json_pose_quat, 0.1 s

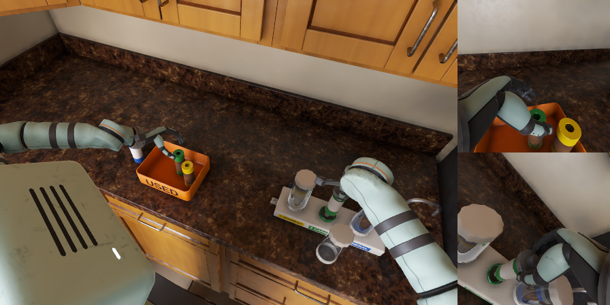R 552 -307 174, 0 -2 -100, 100 -2 0, 37, tips 13 12 105, 17 61 105, 3 61 105. L 498 185 134, 14 -70 -70, -98 -20 1, 56, tips 12 -4 104, 17 -73 105, 3 -74 105. Base. Camera 78 -210 777, 57 29 -77, 46 -89 1
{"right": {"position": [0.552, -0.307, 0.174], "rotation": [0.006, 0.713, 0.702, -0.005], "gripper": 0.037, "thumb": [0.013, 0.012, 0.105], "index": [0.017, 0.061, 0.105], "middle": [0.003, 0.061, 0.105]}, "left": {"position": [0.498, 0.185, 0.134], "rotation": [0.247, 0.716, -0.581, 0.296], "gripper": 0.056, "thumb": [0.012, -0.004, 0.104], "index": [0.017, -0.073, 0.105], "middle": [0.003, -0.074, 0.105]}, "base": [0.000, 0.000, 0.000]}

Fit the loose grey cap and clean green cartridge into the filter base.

{"right": {"position": [0.551, -0.306, 0.167], "rotation": [0.004, 0.712, 0.702, -0.007], "gripper": 0.021, "thumb": [0.015, 0.039, 0.098], "index": [0.017, 0.044, 0.100], "middle": [0.004, 0.052, 0.102]}, "left": {"position": [0.498, 0.186, 0.140], "rotation": [0.248, 0.716, -0.582, 0.296], "thumb": [0.012, -0.005, 0.104]}}
